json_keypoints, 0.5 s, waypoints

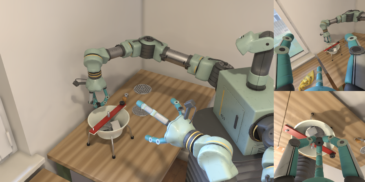R 585 -347 222, 0 2 -100, -64 -77 -2, 21, tips 0 -19 145, 16 9 146, -16 9 146. L 431 100 477, 43 -90 -7, -88 -44 17, 142, tips 0 82 147, 71 -41 147, -71 -41 147. Base. Camera 627 789 1050, -16 -81 -56, -98 21 -1
{"right": {"points": [585.0, -349.6, 341.7, 598.5, -331.5, 222.1, 572.2, -363.3, 221.4], "thumb": [0.0, -18.9, 145.4], "index": [16.0, 9.2, 145.9], "middle": [-16.2, 8.9, 146.0]}, "left": {"points": [378.8, 208.3, 485.2, 359.0, 65.0, 490.5, 502.2, 135.9, 462.8], "thumb": [0.0, 82.0, 146.6], "index": [71.1, -41.0, 146.5], "middle": [-71.1, -41.0, 146.5]}, "base": [0.0, 0.0, 0.000]}

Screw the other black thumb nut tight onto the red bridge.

{"right": {"points": [613.6, -265.2, 338.0, 609.9, -246.5, 218.8, 614.2, -272.3, 217.5], "thumb": [0.0, -7.2, 140.0], "index": [0.5, -0.6, 137.6], "middle": [1.1, 0.3, 136.4]}, "left": {"points": [378.7, 208.8, 485.2, 358.9, 65.4, 490.6, 502.0, 136.3, 462.8]}}
